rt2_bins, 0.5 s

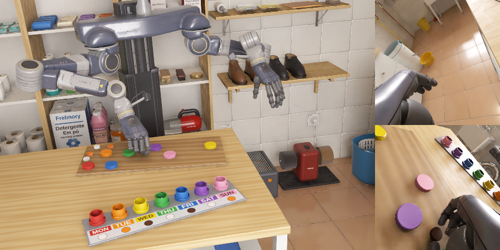R 402 -212 9, 0 0 -100, 100 9 0, 16, tips 17 24 107, 17 68 108, 7 43 74, -10 41 66, -22 39 59. L 463 279 112, 0 0 -100, -100 1 0, 96, tips 15 12 123, 21 -106 124, 4 -106 125, -13 -107 122, -28 -104 102. Base. Camera 1666 -649 691, -82 41 -40, 47 88 -7

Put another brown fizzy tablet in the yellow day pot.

0 128 128 124 128 128 128 225 127 124 127 128 125 126 128 128 126 128 128 127 129 128 127 128 128 128 128 128 128 0 128 128 128 128 128 128 128 128 128 128 128 128 128 128 128 128 128 128
